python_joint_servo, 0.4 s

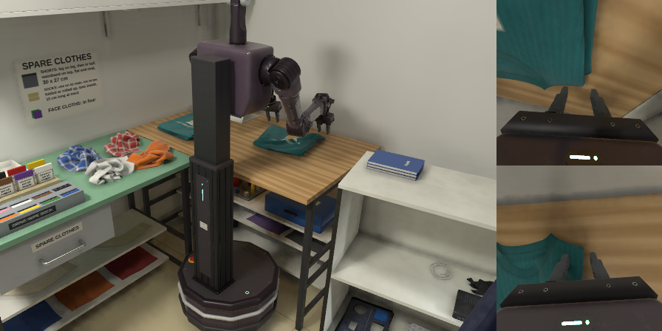R joints 27 -2 -12 71 -9 -76 19, 653 -110 861, 36 6 -93, 6 -100 -4, 41. L joints 26 13 -11 77 -55 -75 77, 611 202 861, 34 3 -94, -23 97 -5, 43. Torso joints 789. Base. Camera -1253 -1132 1661, 70 57 -43, 64 -77 2
right.servo_j([0.470, -0.040, -0.211, 1.235, -0.154, -1.318, 0.323])
right.gripper.move(0.041)
left.servo_j([0.453, 0.235, -0.193, 1.351, -0.955, -1.301, 1.342])
left.gripper.move(0.043)
torso.move(0.789)
base.move(0.000, 0.000, 0.000)

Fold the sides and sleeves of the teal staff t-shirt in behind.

right.servo_j([0.472, -0.039, -0.221, 1.146, -0.128, -1.221, 0.334])
left.servo_j([0.452, 0.286, -0.297, 1.288, -0.823, -1.188, 1.308])
